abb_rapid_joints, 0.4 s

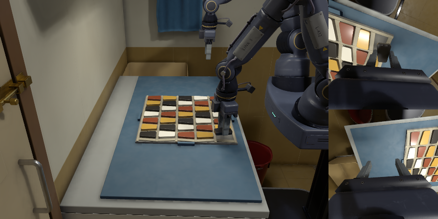R joints -12 16 -23 107 -17 55 -1, 410 -298 185, 1 0 -100, 0 100 0, 70. L joints -17 33 -13 121 -26 32 42, 383 172 69, 0 1 -100, -23 97 1, 35. Torso joints 540. Base. Camera 533 1101 650, 5 -88 -48, -100 -5 -2
T_ROB_R: MoveAbsJ [-11.9,15.5,-22.7,107.3,-16.5,55.4,-0.9], vmax, fine, tool0;
T_ROB_R: g_MoveTo 70.0;
T_ROB_L: MoveAbsJ [-17.3,32.7,-13.1,120.5,-25.7,31.9,41.9], vmax, fine, tool0;
T_ROB_L: g_MoveTo 34.8;
Set_torso [540.3];
Set_base [0.0,0.0,0.0];

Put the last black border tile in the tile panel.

T_ROB_R: MoveAbsJ [-10.0,15.0,-23.3,104.9,-16.2,57.4,-4.1], vmax, fine, tool0;
T_ROB_L: MoveAbsJ [-17.2,34.4,-9.8,122.2,-28.8,30.2,34.7], vmax, fine, tool0;
T_ROB_L: g_MoveTo 25.3;
